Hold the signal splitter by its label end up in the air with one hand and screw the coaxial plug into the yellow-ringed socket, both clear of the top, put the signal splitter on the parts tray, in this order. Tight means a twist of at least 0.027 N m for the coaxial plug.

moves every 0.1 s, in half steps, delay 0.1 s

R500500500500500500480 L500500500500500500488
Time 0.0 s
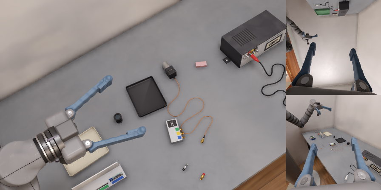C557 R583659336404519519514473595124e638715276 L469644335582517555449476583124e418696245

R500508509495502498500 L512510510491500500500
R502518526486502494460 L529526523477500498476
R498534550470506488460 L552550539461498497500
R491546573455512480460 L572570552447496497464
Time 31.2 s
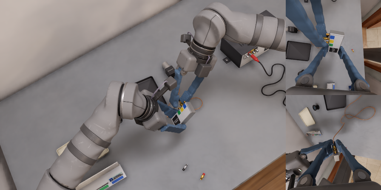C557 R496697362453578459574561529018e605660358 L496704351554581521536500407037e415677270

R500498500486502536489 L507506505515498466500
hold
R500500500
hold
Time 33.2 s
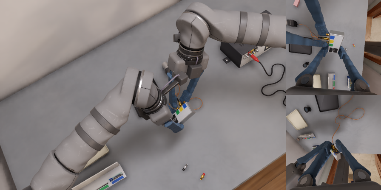C557 R496697362477592469588533534018e592645361 L493702351528595512536501407037e418660285

R500500500495500513500 L505502502505500487500
R497500499485500537500 L511510504514500464500
R497500499476500556500 L516516505523500442500
R496498497472500570500 L520518508528500430500
R497496499474502566500 L518514509527498433500
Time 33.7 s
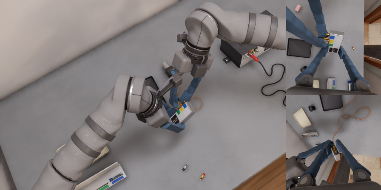C557 R496697362461584462580552531018e602656359 L495704351546587518536500407037e415673274

R498496501479502553500 L514510506521498447500
R499498503486502536500 L509506505515498466500
L504502503
hold
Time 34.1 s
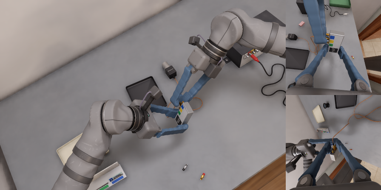C557 R496696362439565454562575524018e609666355 L497705352568568527537501407037e416685263

hold
hold
R500500500500500500489
hold
hold
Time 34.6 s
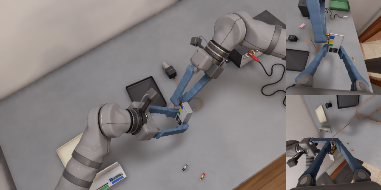C557 R496696362438563454560576523018e610667355 L497705352569567528537501407037e416685263

hold
hold
R500500500500500500497
hold
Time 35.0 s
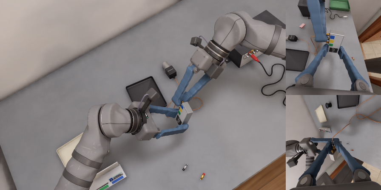C557 R496696362438563454560576523007e610667355 L497705352569567528537501407037e416685263

hold
R500500500500500496500 L499500498497500504500
R502502499508500476500 L494496496490500525500
R502502499517500454500 L486492494480500550500
R503500501526500436500 L480484492473500567500
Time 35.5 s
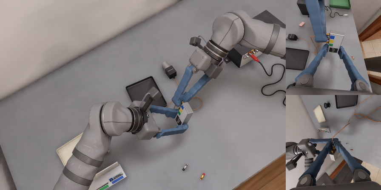C557 R496697362445571456567569526007e607662357 L497705352561575525537501407037e415680267

R503502501528500430500 L479482493471502572500
R503500501525500438500 L482484495476502561500
R501500502518500455511 L486488498484500544500
R501500502512502474500 L493492499492500524500
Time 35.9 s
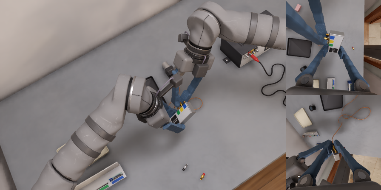C557 R497697362473590466586539534007e594647361 L494702351531594513536501407037e417662283

R500500500
hold
L500500500
hold
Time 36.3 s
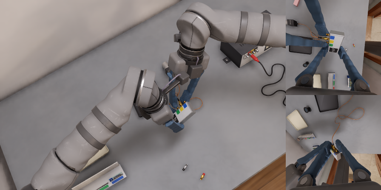C557 R497697362477592469588533534018e592645361 L493702351527596512536501407037e418659286

R500500500497500504500 L500500500501500497500
R497500499489500523500 L507506501508500476500
R496498497481500547500 L515512504517500454500
R496498497474500566500 L521518506526500434500
R497496499473500571500 L520516508529500428500
